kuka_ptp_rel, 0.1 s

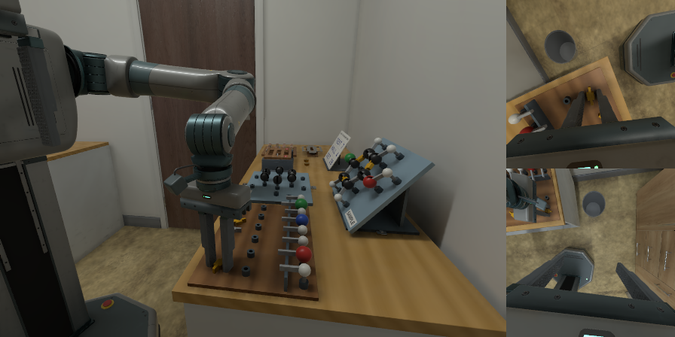R joints 122 41 -104 127 -66 83 -99, 453 -173 288, 0 0 -100, 0 -100 0, 128. L joints 84 23 -101 97 82 -77 -15, 592 66 13, 0 0 -100, -100 2 0, 29. Torso joints 656. Base. Camera 834 -285 337, -40 87 -29, 91 42 -2

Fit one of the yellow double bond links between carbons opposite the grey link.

L: PTP_REL {A1 0.02, A2 0.01, A3 0.02, A4 -0.11, A5 0.11, A6 -0.05, A7 -0.17}
L: GRIP(14.2)
